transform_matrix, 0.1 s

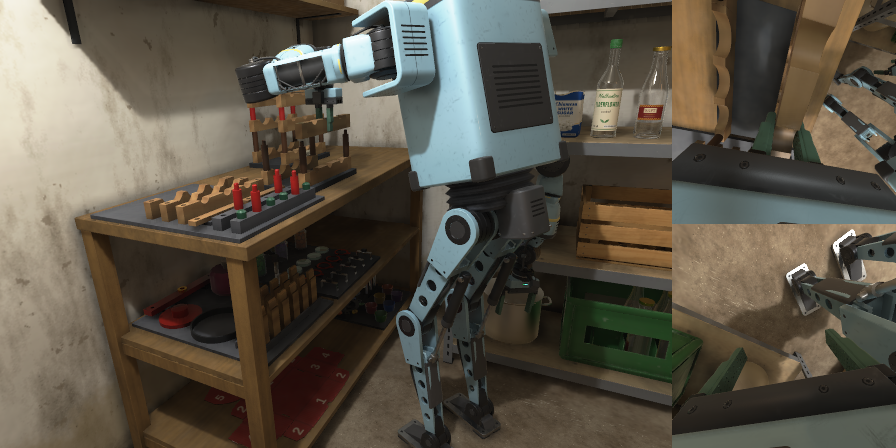R -26 -262 396, 6 14 -99, 30 94 15, 110. L 416 182 1024, 0 0 -100, -88 -47 0, 24. Base. Camera -788 950 1172, 79 -52 -32, -56 -83 -4
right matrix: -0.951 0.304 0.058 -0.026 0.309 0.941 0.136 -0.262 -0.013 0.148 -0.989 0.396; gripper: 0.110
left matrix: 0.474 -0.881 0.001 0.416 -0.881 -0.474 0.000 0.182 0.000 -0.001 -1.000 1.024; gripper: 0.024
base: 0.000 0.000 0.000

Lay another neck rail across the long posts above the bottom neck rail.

right matrix: -0.951 0.304 0.058 -0.026 0.309 0.941 0.136 -0.262 -0.013 0.147 -0.989 0.396
left matrix: 0.466 -0.885 0.012 0.416 -0.885 -0.466 -0.002 0.183 0.008 -0.010 -1.000 1.019; gripper: 0.001
